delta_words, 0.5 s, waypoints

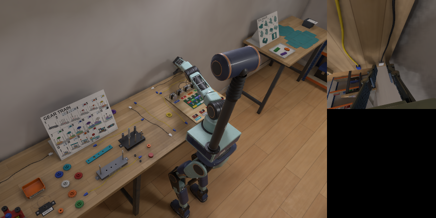R 322 1355 1865, 35 72 60, -86 -1 51, 32. Base. Camera 1384, 7 71 70, 100 -9 0

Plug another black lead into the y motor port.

R right 2 down 6 away 4 tipaway 0 B500500500
